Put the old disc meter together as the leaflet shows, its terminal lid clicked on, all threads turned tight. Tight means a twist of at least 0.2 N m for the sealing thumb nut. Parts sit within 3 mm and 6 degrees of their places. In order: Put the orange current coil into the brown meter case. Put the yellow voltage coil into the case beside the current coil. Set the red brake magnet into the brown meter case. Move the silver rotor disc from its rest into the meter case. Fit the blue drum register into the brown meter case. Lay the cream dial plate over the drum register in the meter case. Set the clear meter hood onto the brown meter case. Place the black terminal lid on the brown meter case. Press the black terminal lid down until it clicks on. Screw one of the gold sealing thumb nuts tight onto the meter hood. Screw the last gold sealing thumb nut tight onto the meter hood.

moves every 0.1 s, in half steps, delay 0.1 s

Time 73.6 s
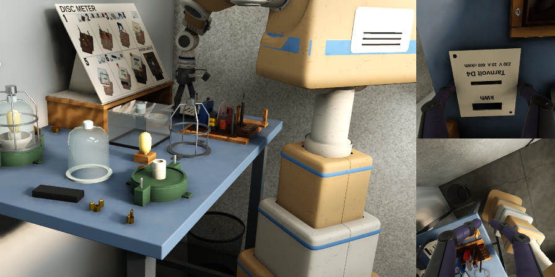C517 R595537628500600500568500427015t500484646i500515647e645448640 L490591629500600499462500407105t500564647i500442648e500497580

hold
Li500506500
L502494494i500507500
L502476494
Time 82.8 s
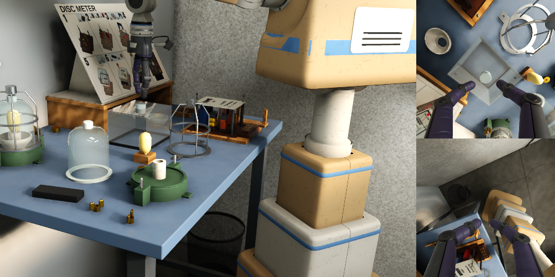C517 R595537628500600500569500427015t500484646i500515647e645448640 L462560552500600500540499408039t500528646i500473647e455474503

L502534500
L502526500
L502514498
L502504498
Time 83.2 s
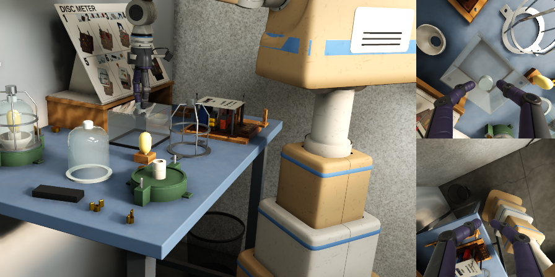C517 R595537628500600500569500427015t500484646i500515647e645448640 L462567552499600499539500408039t500528646i500473647e455476505

hold
Lt500494500i500506500
Lt500498500i500503500
Lt500493498i500511497
Lt500487496i500519493
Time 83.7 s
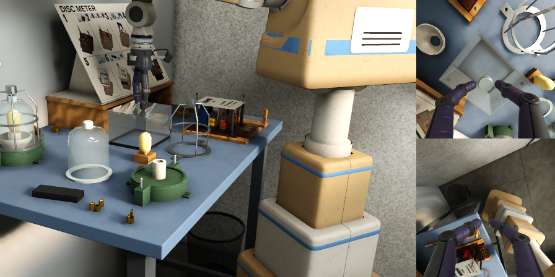C517 R595537628500600500568500427015t500484646i500515647e645448640 L461567552499600500539500408033t500525646i500476647e455476504

Lt500484495i500524491
Li500520492
Lt500486495i500521492
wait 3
L504496500
hold
L504494502
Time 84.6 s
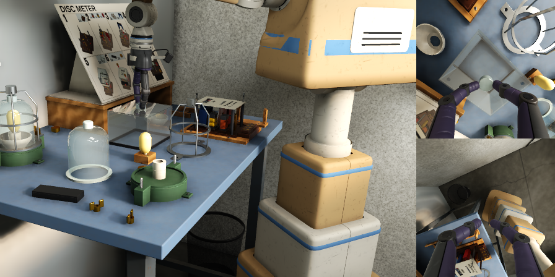C517 R595537628500600500568500427015t500484646i500515647e645448640 L462567552499600500539500408022t500520645i500482645e455476504

hold
L504496500
hold
L504492498
L504476498
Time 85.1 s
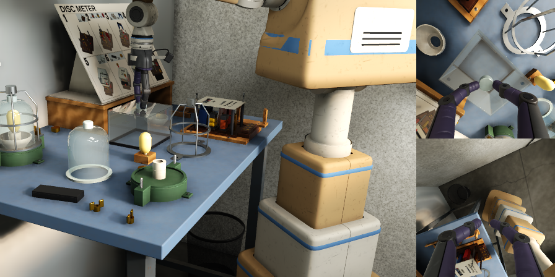C517 R595537628500600500569500427015t500484646i500515647e645448640 L462567553499600500539500408022t500520645i500482645e455476505

L504456500
L506424504500504500500
L516398507500512500500e508456500
L533382516500524500500e515430513
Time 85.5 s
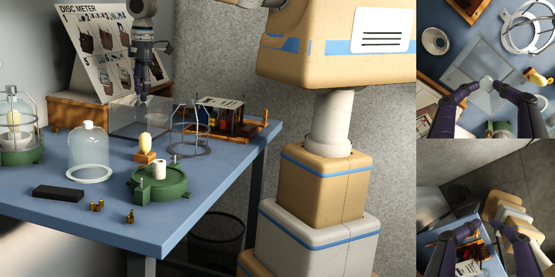C517 R595537628500600500569500427015t500484646i500515647e645448640 L462559553500600500538500408022t500520645i500482645e455474503

L551382527500540500500e522412529
L574398540498558500500e531400548
L591424549498570500500e535406564
L601452553498578500500e538422576
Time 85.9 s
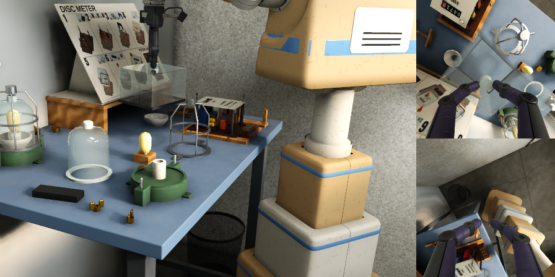C517 R595537628500600500568500427015t500484646i500515647e645448640 L473536559499600500507500400022t500520645i500482645e461454511

L605472555500582498500e540440584
L605484555500582498500e539456588
L605486555500582498500e541470594
L603486555500580498500e547476592
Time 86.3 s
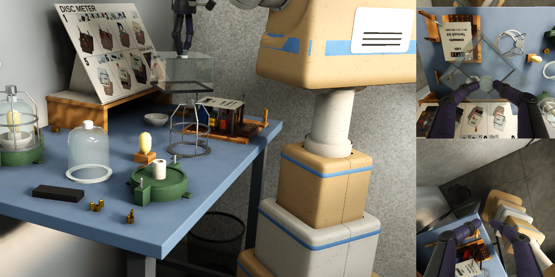C517 R595537628500600500568500427015t500484646i500515647e644448640 L491531569498600500459499409022t500520645i500482645e467445524

L603488555500580498500e555478589
L599494551500576498500e556482583
L584504544500564498500e552492571
L555518527500542498500e533504554
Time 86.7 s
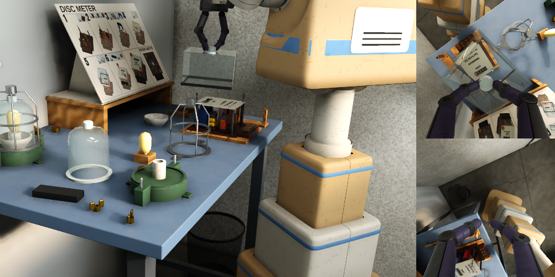C517 R595537628500600500568500427015t500484646i500515647e644448640 L513530582499600500414499449022t500520645i500482645e481439545

L525528511502520498500e510514534
L506520502
L500508498
hold
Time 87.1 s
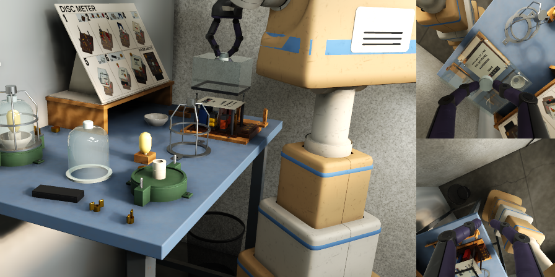C517 R595537628500600500569500427015t500484646i500515647e644448640 L518534584499600500408499461022t500520645i500482645e482441550

hold
hold
hold
L500496496
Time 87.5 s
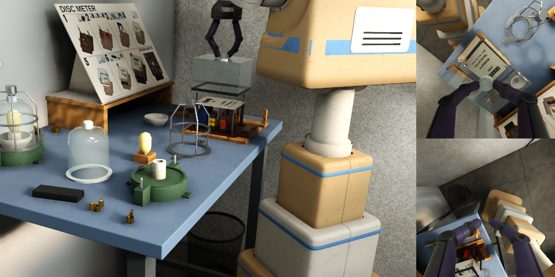C517 R595537628500600500569500427015t500484646i500515647e644448640 L518534584500600501408500461022t500520645i500482645e482441550

L500498496
hold
hold
hold
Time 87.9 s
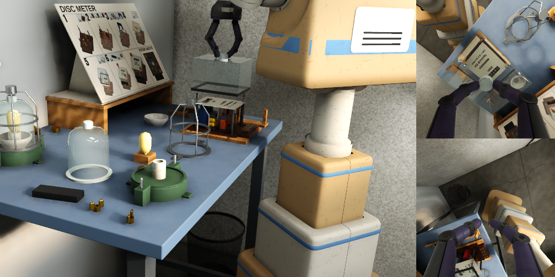C517 R595537628500600500568500427015t500484646i500515647e644448640 L518535584500600501408500461022t500520645i500482645e482441549

L502514498
L502536498
L500558498
L500568498
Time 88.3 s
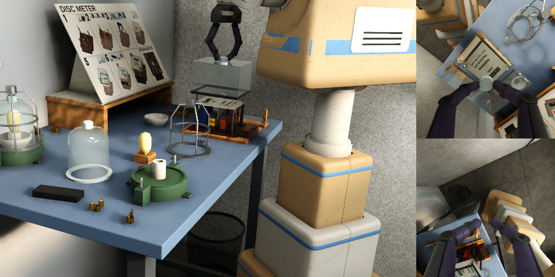C517 R595537628500600500568500427015t500484646i500515647e644448640 L518538584500600500408500461022t500520645i500482645e481443552

L502574498
L502574496e500550536
L502558496e501538528
L502542498
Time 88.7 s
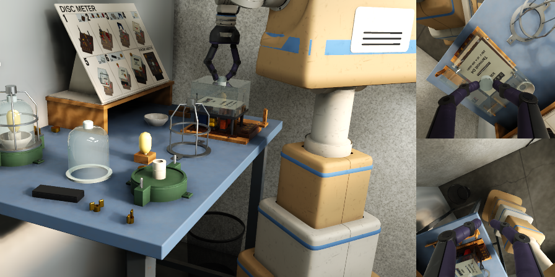C517 R595537628500600500569500427015t500484646i500515647e645448640 L518556584500600500408500461022t500520645i500482645e481455561

L502526498
L500518498
L500508498
hold
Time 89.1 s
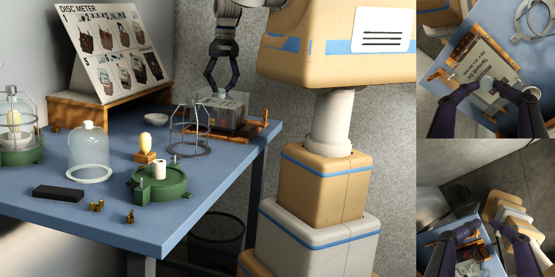C517 R595537628500600500569500427015t500484646i500515647e644448640 L518561584500600500408500461022t500520645i500482645e481459563

hold
hold
L502500498
L502504498
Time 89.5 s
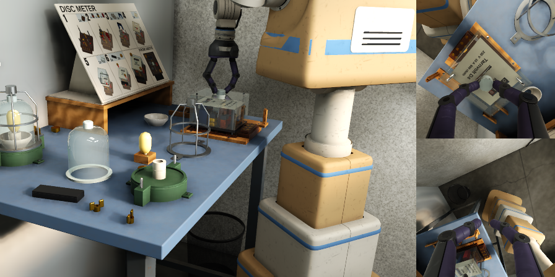C517 R595537628500600500569500427015t500484646i500515647e644448640 L518562584500600501408500461022t500520645i500482645e480459563

L500504498
hold
L500498498
L502498496
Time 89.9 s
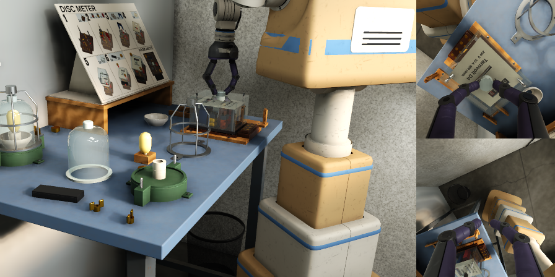C517 R595537628500600500568500427015t500484646i500515647e644448640 L518563584500600501408500461022t500520645i500482645e480460563

hold
L504498498
hold
L502498500
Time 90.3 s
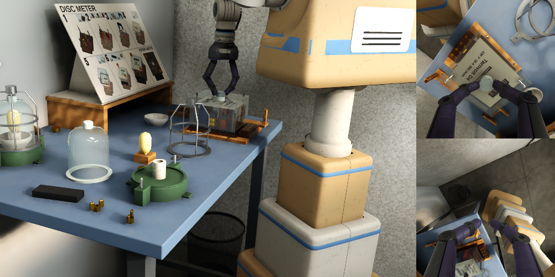C517 R595537628500600500569500427015t500484646i500515647e644448640 L518563584500600501408500461022t500520645i500482645e480460563

L500498500
L498498498
hold
L500498494
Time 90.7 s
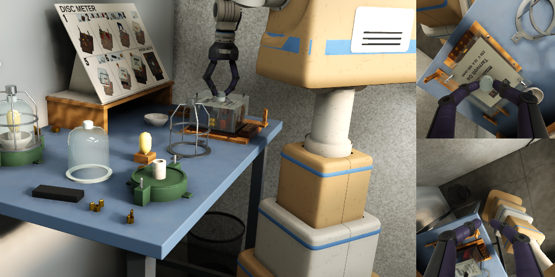C517 R595537628500600500569500427015t500484646i500515647e644448640 L518563584500600501408500461022t500520645i500482645e480460563

L502500496
L504502498
hold
hold
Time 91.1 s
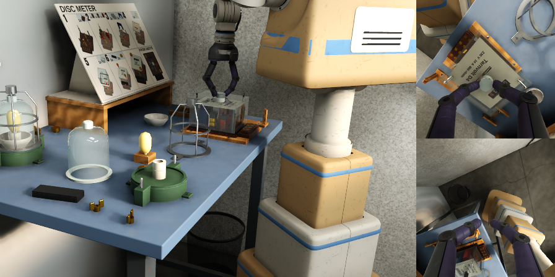C517 R595537628500600500568500427015t500484646i500515647e644448640 L518564584500600501408500461022t500520645i500482645e480461564

hold
Lt500493498i500511497
Lt500501500i500501500
Lt500502500i500498500
Lt500504500i500496500
Lt500506500i500492500
Lt500506500i500492500
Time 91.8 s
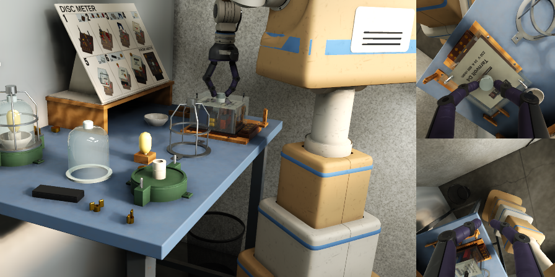C517 R595537628500600500569500427015t500484646i500515647e644448640 L518564584500600501408500461028t500524645i500479646e480461564

Li500494501
Lt500502501
L500496498
L500494498
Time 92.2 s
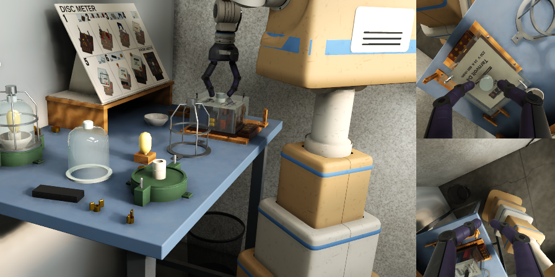C517 R595537628500600500568500427015t500484646i500515647e644448640 L518564584500600501408500461042t500530646i500471647e480461564

L500492498
L502492498
hold
hold
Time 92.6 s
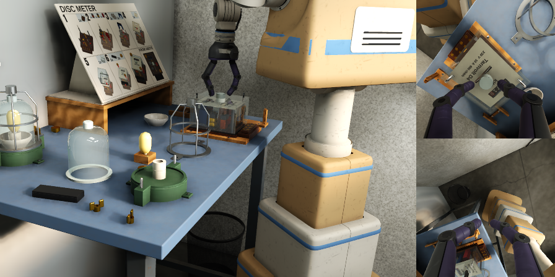C517 R595537628500600500569500427015t500484646i500515647e644448640 L518563584500600501408500461042t500530646i500471647e480460563

hold
L500480498
L500460498t500505500i500494500
L492436496500492500500t500517500i500482500
L480426495500480500500t500528500i500471500
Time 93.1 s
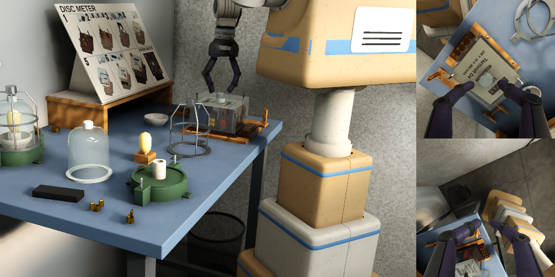C517 R595537628500600500568500427015t500484646i500515647e644448640 L518559584500600501408500461044t500531646i500470647e480458562

L452446494500458500500t500524500i500473500e473468445
L427476492498438500500t500516499i500483499e459492444
L413496490498426500500e455510446
L411498491500424500500e457514446
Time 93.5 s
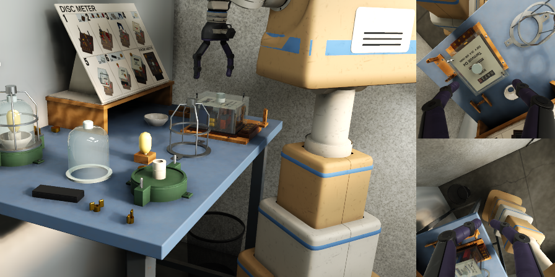C517 R595537628500600500569500427015t500484646i500515647e645448640 L509549583500600500421500438103t500560646i500441647e475451551

L413498488500426500500
L413496490500426500500
L419498492500432502500
L431498492500440502500
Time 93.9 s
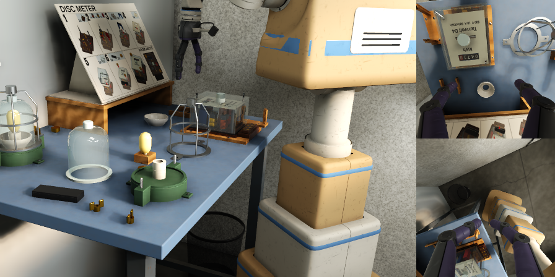C517 R595537628500600500568500427015t500484646i500515647e645448640 L488549582501600500470500405108t500563646i500438647e465456537

L452498492500456502500
L470496496500472502500
L486496499500486502500
hold
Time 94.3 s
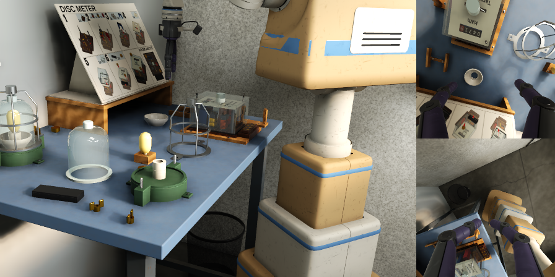C517 R595537628500600500568500427015t500484646i500515647e645448640 L479550581500600500496500400108t500563646i500438647e463457534

hold
L504498498
hold
B499502507
